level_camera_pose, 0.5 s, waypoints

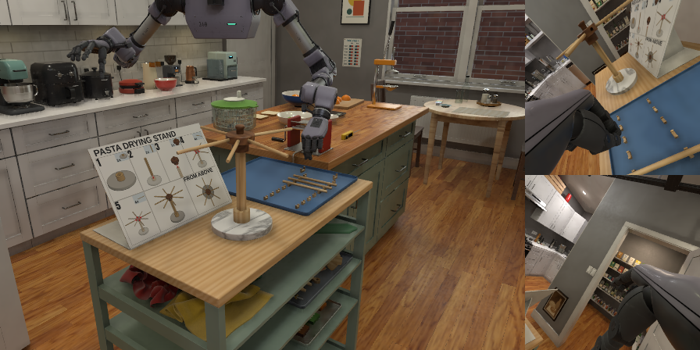R -596 141 1495, -3 78 -62, -24 -61 -75, 96, tips 15 -12 123, 26 105 124, 5 106 125, -16 106 122, -40 102 103. L 162 440 1412, -2 100 1, 48 0 88, 0, tips 14 -40 125, 21 -50 125, 5 -50 125, -11 -41 64, -27 -38 57. Base. Camera 592, 0 34 94, 100 0 0
R351535624497578438476439425096t500500500i500500500m500500500r500500500l500500500 L540610603498600501548500588000t500500500i500500500m500500500r500500500l500500500 B500500500

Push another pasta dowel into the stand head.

L541631635499600500560501580021t500511500i501485500m500485500r500500502l500501502
